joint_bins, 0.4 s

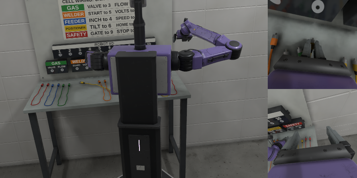R joints 98 72 103 125 45 76 25, 555 -224 1109, 79 18 -59, 23 -97 0, 94. L joints 77 31 81 100 2 94 68, 595 106 822, 68 17 -71, 24 -97 -1, 16. Torso joints 701. Base. Camera -1446 -211 1628, 90 16 -41, 15 -99 -6

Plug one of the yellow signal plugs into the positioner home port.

128 127 128 127 128 128 128 255 127 127 128 126 129 127 128 37 128 128 128 128
